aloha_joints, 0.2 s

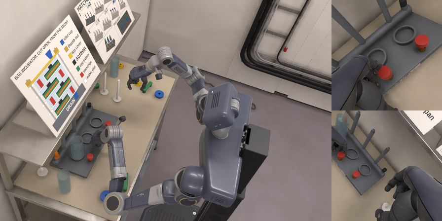R joints 62 82 -47 104 81 -98 15, 465 -269 1118, -1 1 -100, 94 34 -1, 25, tips 15 19 124, 15 74 125, 7 44 74, -10 40 66, -22 39 59. L joints 15 62 -67 86 44 -82 50, 526 -31 909, -19 -14 -97, -96 23 15, 63, tips 15 6 125, 15 -100 125, 6 -43 74, -10 -40 66, -21 -39 59. Torso joints 554. Base. Camera 184 898 2344, 6 -66 -75, -94 -28 17
[0.256, 1.079, -1.175, 1.500, 0.762, -1.424, 0.875, 0.65, 0.015, 0.006, 0.125, 0.015, -0.100, 0.125, 0.006, -0.043, 0.074, -0.010, -0.040, 0.066, -0.021, -0.039, 0.059, 1.088, 1.438, -0.819, 1.822, 1.418, -1.711, 0.262, 0.26, 0.015, 0.019, 0.124, 0.015, 0.074, 0.125, 0.007, 0.044, 0.074, -0.010, 0.040, 0.066, -0.022, 0.039, 0.059, 0.554, 0.000, 0.000, 0.000]

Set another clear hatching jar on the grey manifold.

[0.262, 1.059, -1.193, 1.548, 0.761, -1.453, 0.895, 0.50, 0.014, 0.007, 0.125, 0.017, -0.072, 0.128, 0.006, -0.043, 0.074, -0.010, -0.040, 0.066, -0.021, -0.039, 0.059, 1.091, 1.440, -0.815, 1.826, 1.421, -1.714, 0.264, 0.26, 0.015, 0.019, 0.124, 0.015, 0.074, 0.125, 0.007, 0.044, 0.074, -0.010, 0.040, 0.066, -0.021, 0.039, 0.059, 0.554, 0.000, 0.000, 0.000]
